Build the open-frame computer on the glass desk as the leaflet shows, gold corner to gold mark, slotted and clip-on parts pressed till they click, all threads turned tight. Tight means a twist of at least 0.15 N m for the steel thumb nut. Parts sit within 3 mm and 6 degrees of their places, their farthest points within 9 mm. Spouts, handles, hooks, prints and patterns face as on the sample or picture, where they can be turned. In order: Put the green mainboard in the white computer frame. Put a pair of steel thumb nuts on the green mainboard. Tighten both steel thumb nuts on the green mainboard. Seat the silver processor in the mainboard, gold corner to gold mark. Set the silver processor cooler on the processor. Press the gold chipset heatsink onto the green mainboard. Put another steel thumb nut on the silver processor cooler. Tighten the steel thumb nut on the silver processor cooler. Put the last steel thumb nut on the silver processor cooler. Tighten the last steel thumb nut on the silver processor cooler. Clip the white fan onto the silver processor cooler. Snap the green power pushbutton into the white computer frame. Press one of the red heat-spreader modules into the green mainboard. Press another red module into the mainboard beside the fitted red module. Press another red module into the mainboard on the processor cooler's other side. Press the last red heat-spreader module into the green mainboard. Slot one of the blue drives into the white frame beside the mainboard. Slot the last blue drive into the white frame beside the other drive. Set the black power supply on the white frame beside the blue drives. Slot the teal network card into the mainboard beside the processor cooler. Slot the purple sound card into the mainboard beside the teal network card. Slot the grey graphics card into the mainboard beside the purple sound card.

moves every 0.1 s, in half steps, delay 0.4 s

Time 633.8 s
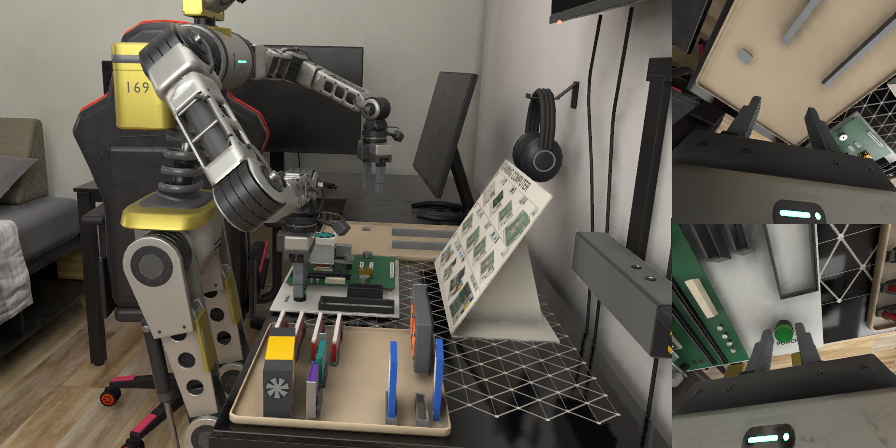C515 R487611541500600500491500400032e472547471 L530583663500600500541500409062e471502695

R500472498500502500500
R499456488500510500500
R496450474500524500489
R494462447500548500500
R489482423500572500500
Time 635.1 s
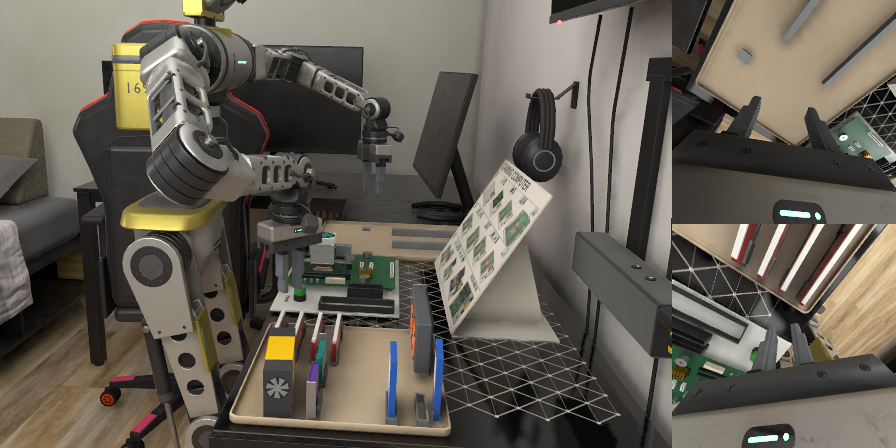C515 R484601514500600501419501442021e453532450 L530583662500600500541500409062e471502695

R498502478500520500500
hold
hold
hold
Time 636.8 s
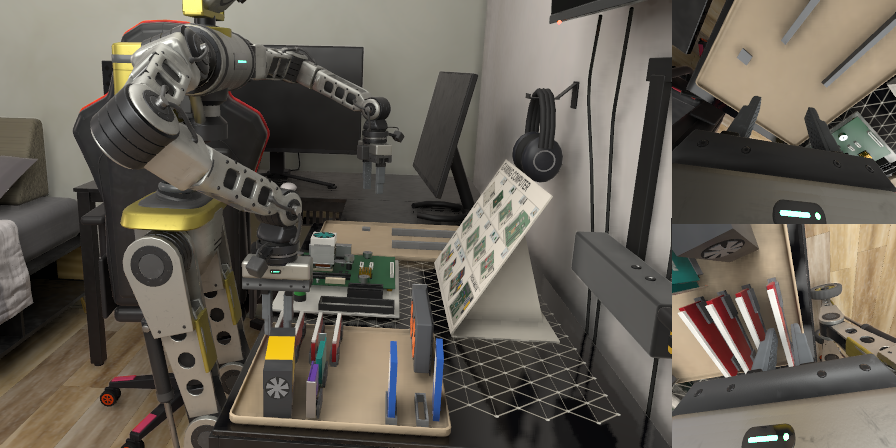C515 R481611492500600500400500507021e441521444 L530583662500600500541500409062e471502695

hold
hold
hold
R500494500
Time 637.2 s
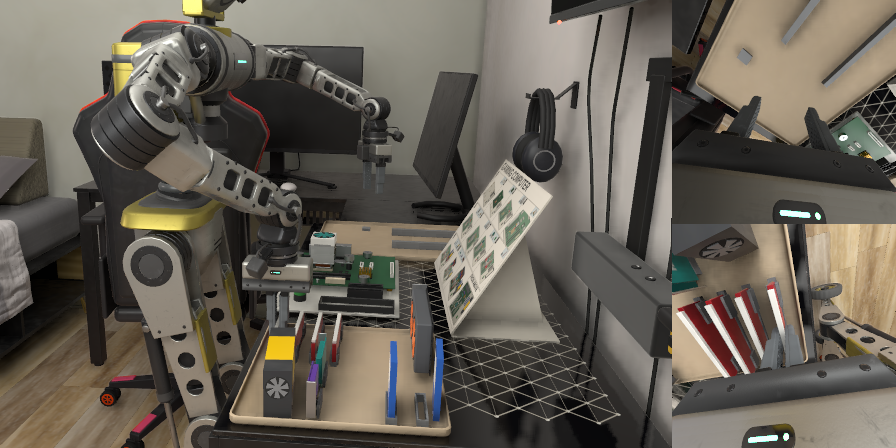C515 R481611492500600500400500507005e441521444 L530583663500600500541500409062e471502695

R500486500
R500470500
R500454502
R502436504500498500500
R503428514500494500500
R507438543500482500500
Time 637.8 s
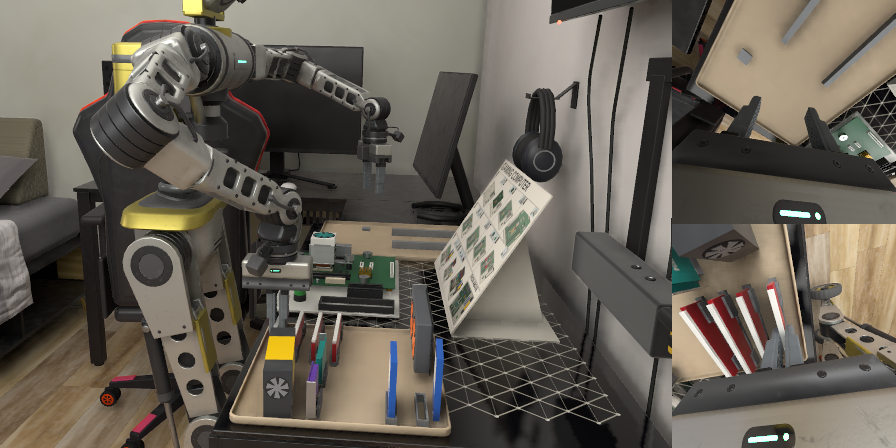C515 R481610492500600500400500507005e441520443 L530583662500600500541500409062e471502695

R513454573500470500500
R519470602500460502500e574586533
R522480618500454502500
R524484622500450500500
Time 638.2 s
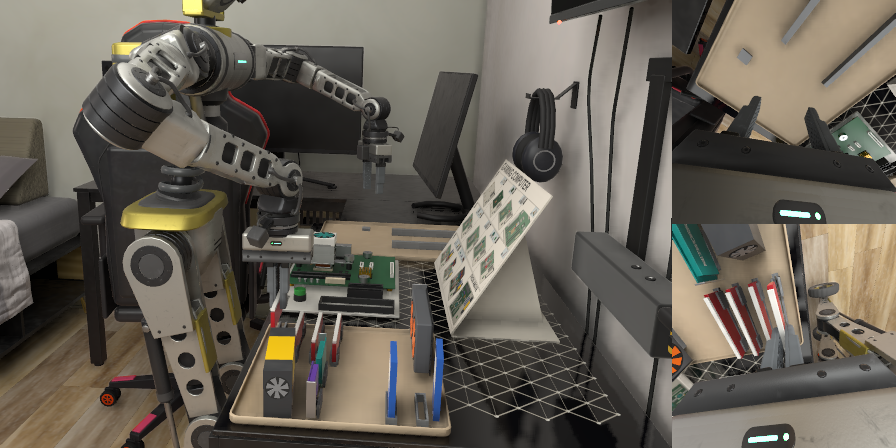C515 R481597493500600500400500505005e439514442 L530583662500600500541500409062e471502695

R522486622500450500500
R521486624500450500500
R521486626502450498500e602546611
R521486626502450498500e607512610
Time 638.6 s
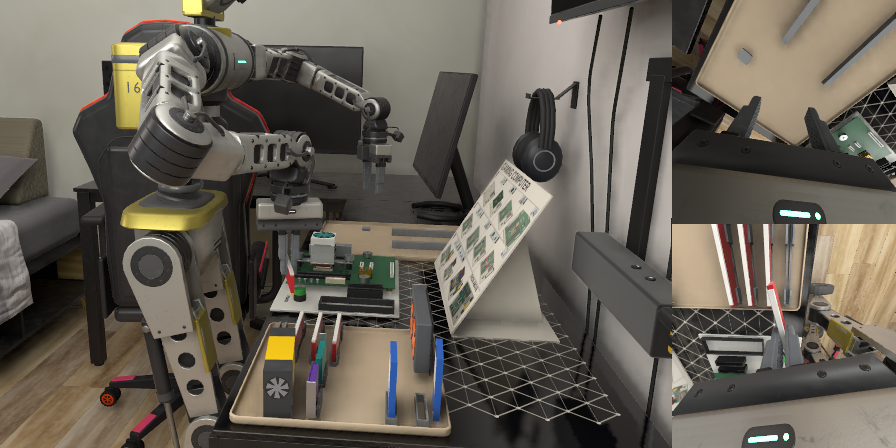C515 R484590513500600500403500477005e453529449 L530583662500600500541500409062e471502695

R521484626502450500500e608482612
R521484624502450500500e596468615
R521484624502452500500
R521484624502452500500
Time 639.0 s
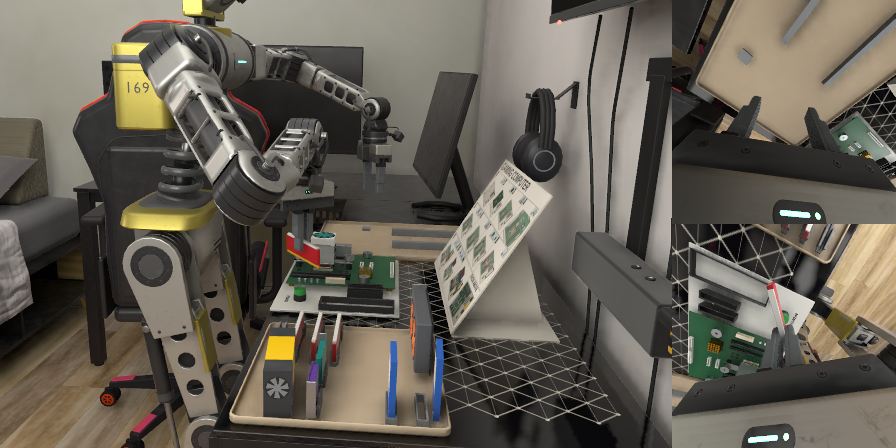C515 R489587540500600500418500443005e475545470 L530583662500600500541500409062e471502695

R521484624502450500500
R522486622502450500500
R520490618502452500500
R517504599502462500500
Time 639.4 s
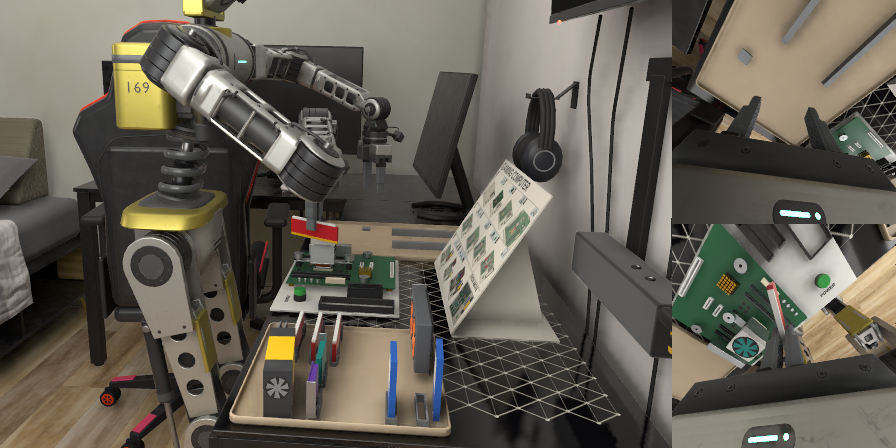C515 R494584567500600500444500417005e495540496 L530583663500600500541500409062e471502695

R513524573502472498500e497486566
R507550541502484498500
R503568514502494500500
R500576502
